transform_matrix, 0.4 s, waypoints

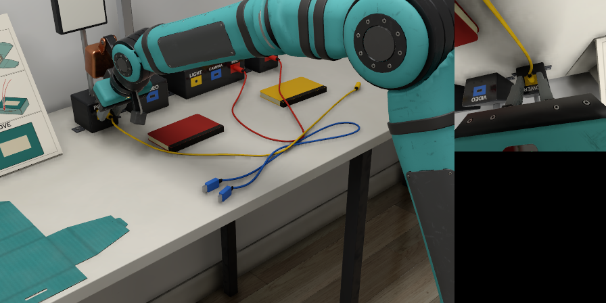R 964 135 50, 67 5 -74, -7 100 0, 27. Camera -159 626 600, 72 -51 -48, -59 -80 -3
matrix: -0.737 -0.072 0.672 0.964 -0.051 0.997 0.051 0.135 -0.674 0.004 -0.739 0.050; gripper: 0.027

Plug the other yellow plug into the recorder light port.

matrix: -0.740 -0.045 0.671 0.932 -0.031 0.999 0.032 0.120 -0.671 0.003 -0.741 0.085
